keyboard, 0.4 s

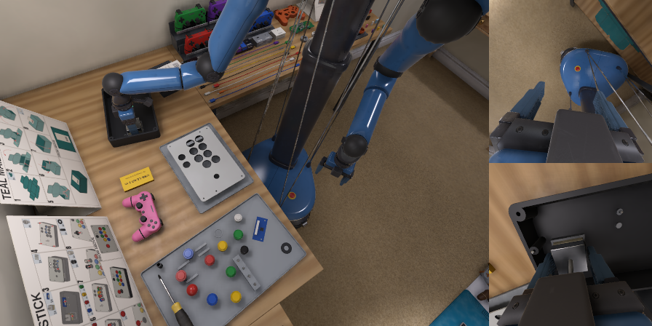R -372 915 647, -1 100 0, -32 0 95, 62. L 420 942 465, 0 100 0, -89 0 45, 94. Base. Camera 1734, 7 88 47, 100 -8 0

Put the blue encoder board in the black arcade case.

R> r34
